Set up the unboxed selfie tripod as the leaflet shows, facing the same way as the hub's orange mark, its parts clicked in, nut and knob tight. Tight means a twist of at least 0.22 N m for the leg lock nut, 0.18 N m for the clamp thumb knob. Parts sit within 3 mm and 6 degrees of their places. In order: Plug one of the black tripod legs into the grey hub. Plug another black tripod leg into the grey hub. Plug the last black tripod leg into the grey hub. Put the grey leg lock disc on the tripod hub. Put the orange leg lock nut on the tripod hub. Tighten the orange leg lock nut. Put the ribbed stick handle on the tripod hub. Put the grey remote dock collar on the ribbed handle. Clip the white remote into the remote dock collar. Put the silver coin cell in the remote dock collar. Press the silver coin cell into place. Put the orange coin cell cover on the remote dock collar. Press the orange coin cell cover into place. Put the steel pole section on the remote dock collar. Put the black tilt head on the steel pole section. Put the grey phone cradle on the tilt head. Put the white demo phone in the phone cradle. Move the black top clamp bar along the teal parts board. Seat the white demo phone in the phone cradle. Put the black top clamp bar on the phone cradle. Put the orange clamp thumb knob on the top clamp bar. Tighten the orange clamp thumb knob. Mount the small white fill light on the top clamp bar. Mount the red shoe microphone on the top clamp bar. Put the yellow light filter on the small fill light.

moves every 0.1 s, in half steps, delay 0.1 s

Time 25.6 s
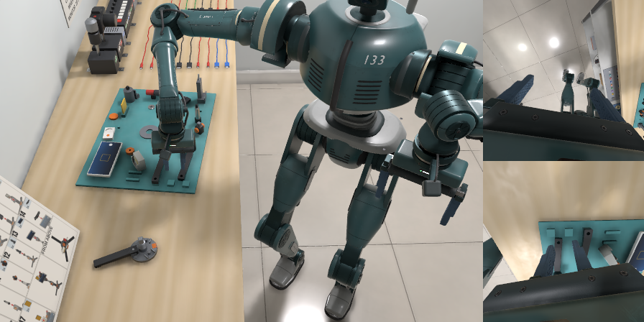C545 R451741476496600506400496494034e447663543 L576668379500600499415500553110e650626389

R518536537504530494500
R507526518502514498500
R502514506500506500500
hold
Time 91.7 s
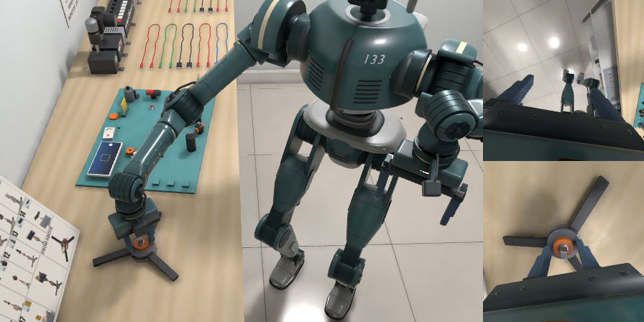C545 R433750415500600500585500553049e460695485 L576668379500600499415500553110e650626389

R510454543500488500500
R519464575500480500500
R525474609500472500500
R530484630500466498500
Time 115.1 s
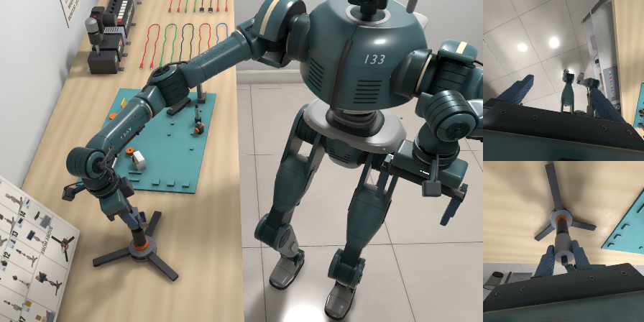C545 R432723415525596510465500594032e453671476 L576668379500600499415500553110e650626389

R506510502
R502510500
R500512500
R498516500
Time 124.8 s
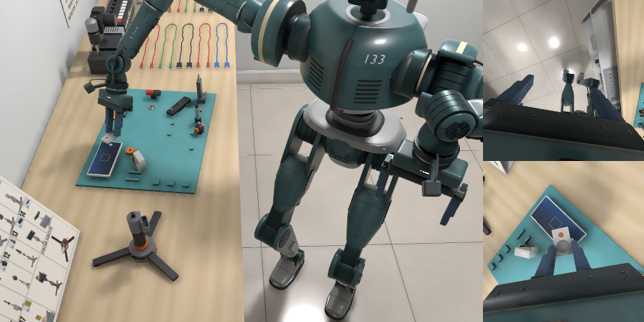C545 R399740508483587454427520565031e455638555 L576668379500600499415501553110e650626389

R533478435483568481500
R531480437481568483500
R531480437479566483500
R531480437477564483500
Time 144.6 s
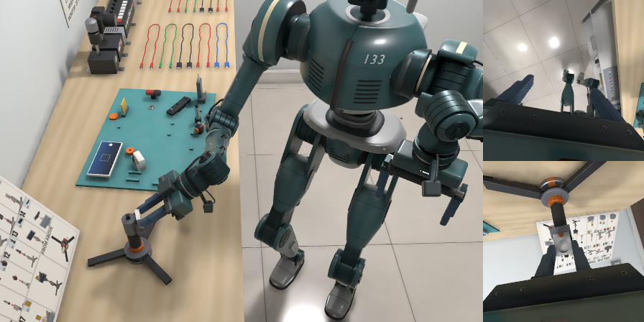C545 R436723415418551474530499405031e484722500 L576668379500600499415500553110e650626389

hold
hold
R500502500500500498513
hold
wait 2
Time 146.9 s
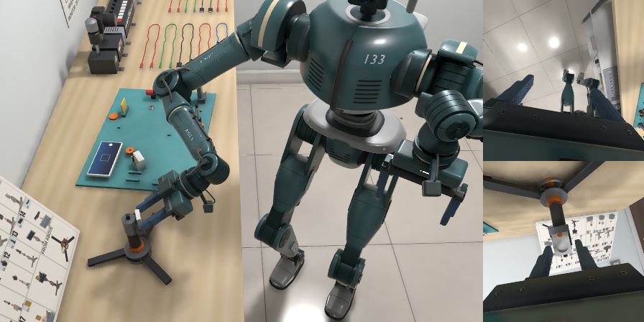C545 R437724415419552474530499405044e450684496 L576668379500600499415501553110e650626389

Re483442477
Re487442477
Re493454480
hold
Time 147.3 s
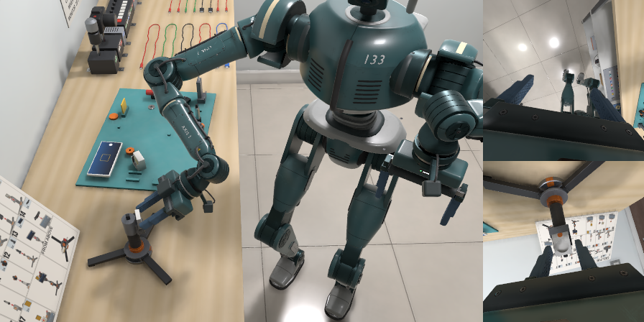C545 R436724415419552474530499405044e447675493 L576668379500600499415501553110e650626389

R500500500502500500500
R500500500
hold
hold
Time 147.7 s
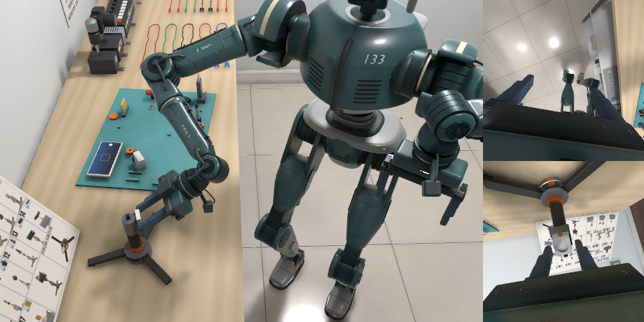C545 R436724415419552474530500405044e447672491 L576668379500600499415501553110e650626389

R506496502498500502500
R514490505
R521486521500500498500
R522488541504500492492
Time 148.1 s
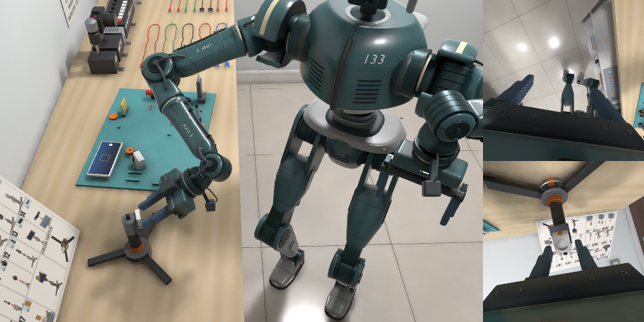C545 R439722417419552474530499405044e447672492 L576668379500600499415500553110e650626389

R511500575511500484500e481482559
R495512604515498477500e478474593
R484522625519498471500e480468623
R480526635522498467500
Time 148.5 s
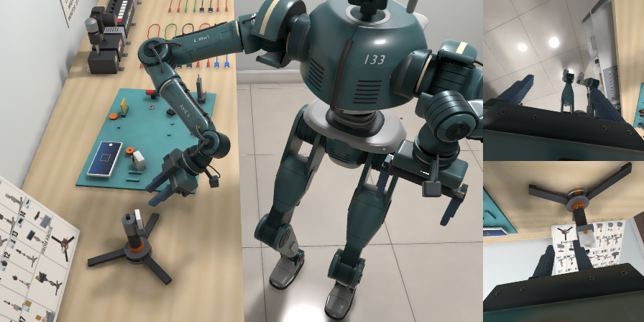C545 R440723433426564478531503405036e443669504 L576668379500600499415500553110e650626389

R478528641522496465500
R478528639520496465500
R478528639520496465500
R480528641520496465500
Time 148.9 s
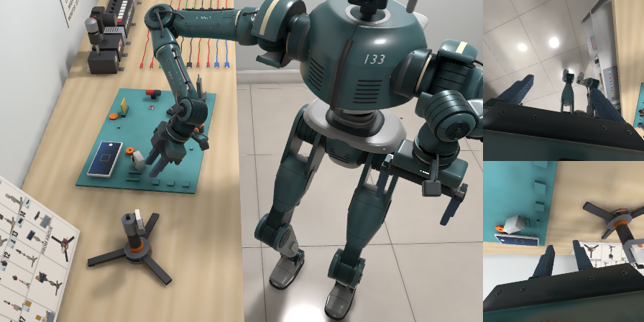C545 R435729463445583487536509407036e444661534 L576668379500600499415500553110e650626389

R480526641520494465500
R480526639520494465500
R480524639518494463500e560470579
R482524637518494463500e555476565
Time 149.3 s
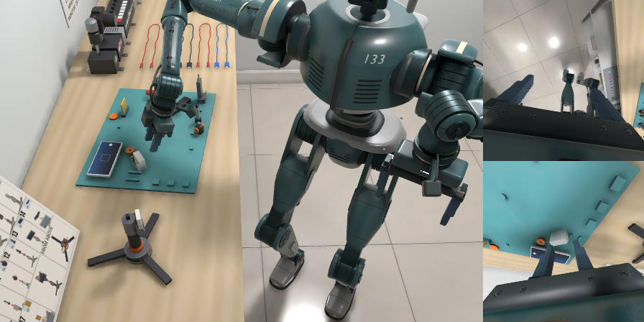C545 R430735497472596499543511410036e459651564 L576668379500600499415500553110e650626389

R482522639516494463500e546478546
R482522639516494463500e533482530
R482522639516494463500e521490519
R482520639516492463500e510496508
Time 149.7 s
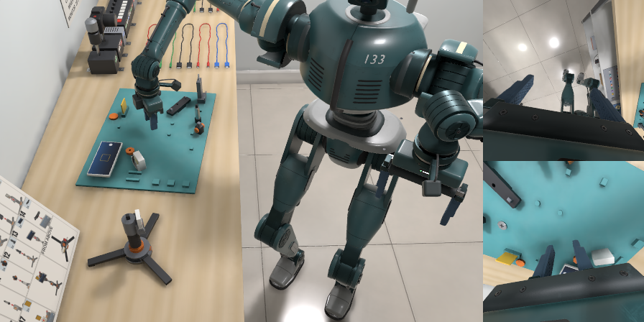C545 R427739523495600508549509413036e466647571 L576668379500600499415500553110e650626389

R482520637514492463500e498500498
R484520635512494462500
R485520617510494466500
R486524595509494474500
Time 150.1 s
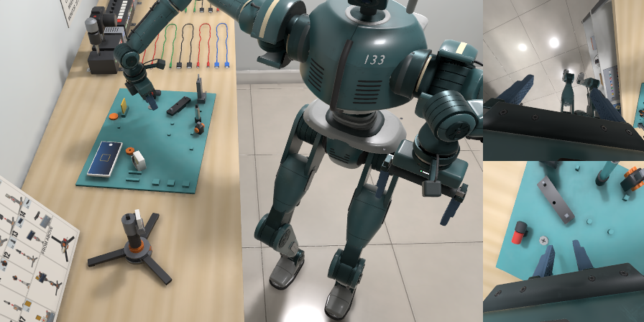C545 R422744555524595517555501416036e465648569 L576668379500600499415500553110e650626389

R491524562507496484500
R495520532504498492500
R498512510
hold
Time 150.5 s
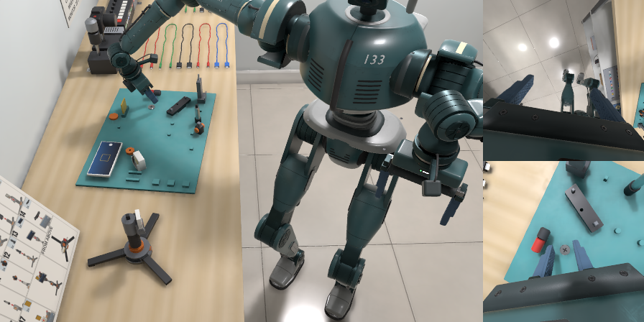C545 R421748563531593521556499417036e461650566 L576668379500600499415500553110e650626389

R500502500
hold
R500500500
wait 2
R500502500
R498506500
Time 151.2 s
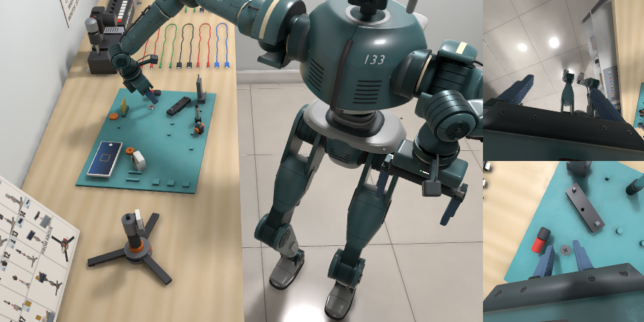C545 R421748563531593521556500417036e461651565 L576668379500600499415500553110e650626389

R498510498
R498510498
R498512498
R498512498500500502500
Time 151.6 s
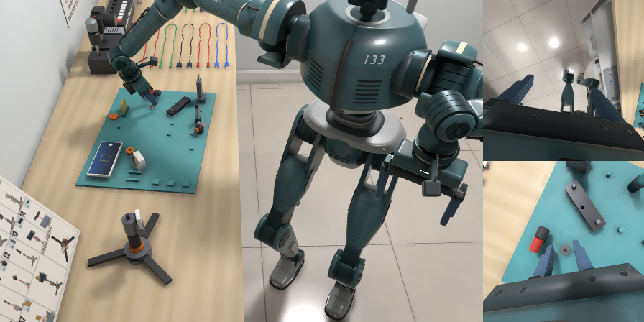C545 R420750563531593521556500417036e460651564 L576668379500600499415500553110e650626389

R498512498
R498510500
R498510500
R500512500
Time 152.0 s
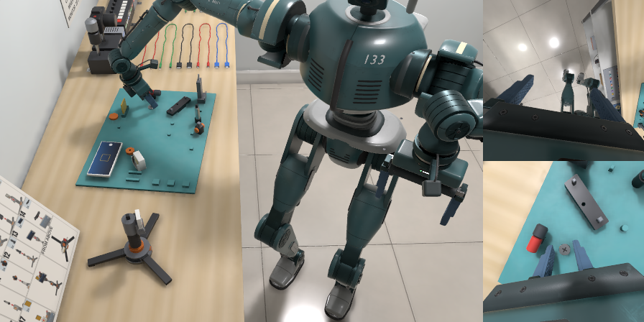C545 R420753563530593521556500417036e458652563 L576668379500600499415500553110e650626389

R502512500
R500510500
R500510500
R500512500
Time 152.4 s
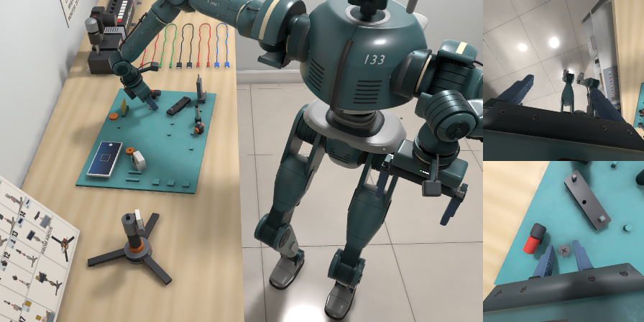C545 R420755563530593521556500417036e457653561 L576668379500600499415500553110e650626389

R500512500
R500500500
hold
hold
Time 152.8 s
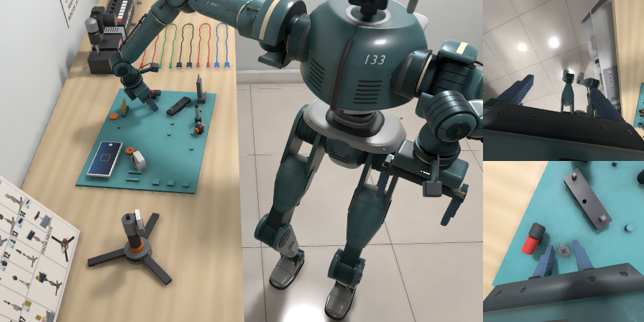C545 R420756563530593521556500417036e457653561 L576668379500600499415500553110e650626389

hold
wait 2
R500498498
R498496498500500500464
hold
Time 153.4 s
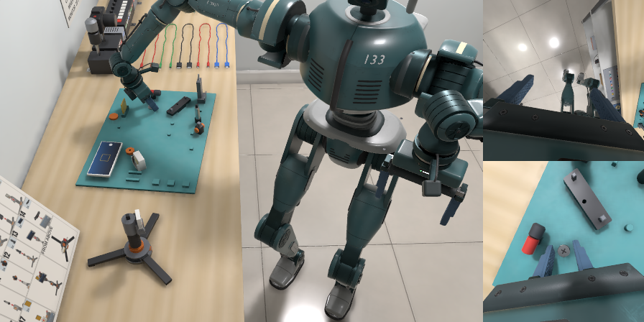C545 R420756563530593521556500417036e457653561 L576668379500600499415500553110e650626389

hold
hold
hold
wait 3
R500490500
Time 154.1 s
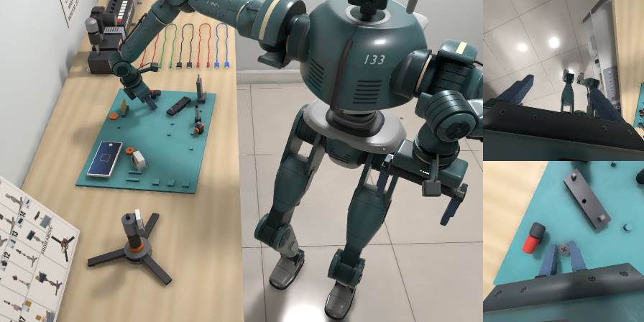C545 R420755563530593521556500417023e457653561 L576668379500600499415500553110e650626389

R500480498500500502500
R503470484498502506500
R508464464495502512500
R513468431493504520500
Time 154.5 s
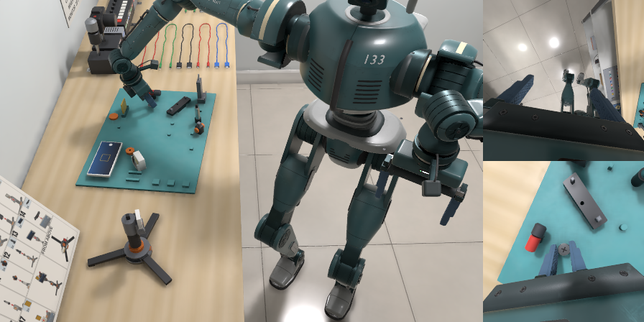C545 R420752561529594520556501417023e459651564 L576668379500600499415501553110e650626389

R518474403493504530500
R521480385490504536500
R524484375486506537500
R524486369484506537500e508500508
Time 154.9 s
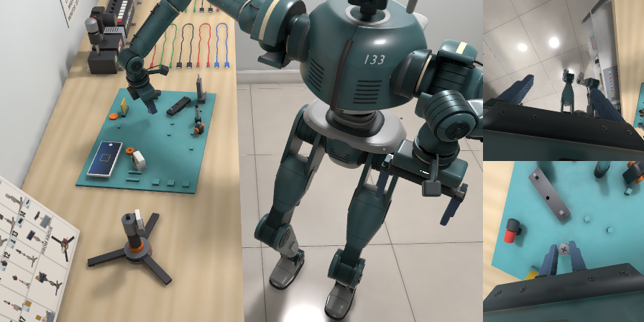C545 R424745542510598515553508416023e466646570 L576668379500600499415501553110e650626389

R524484367486506537500
R522482367484506539500
R524482369484506539500
R524480369482506539500
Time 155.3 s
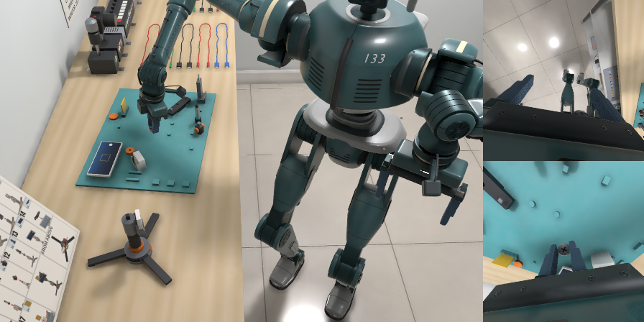C545 R429742514482598505547513413023e464647569 L576668379500600499415500553110e650625389

R522480367482506539500
R522480369480506537500
R524478369480506537500
R526476367480506537500
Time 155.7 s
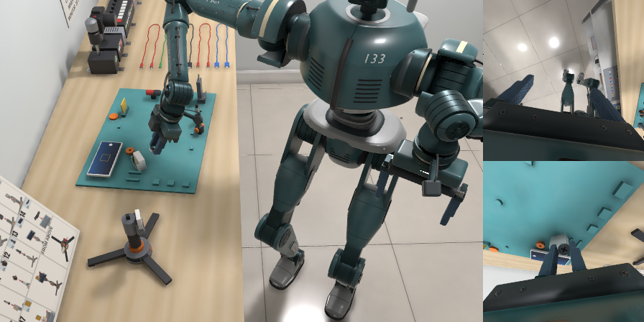C545 R434738487456590494540513409023e453654556 L576668379500600499415501553110e650625389

R526476369480504537500
R526476371478504537500
R528476371478504537500e481552353
R528476371478502535500
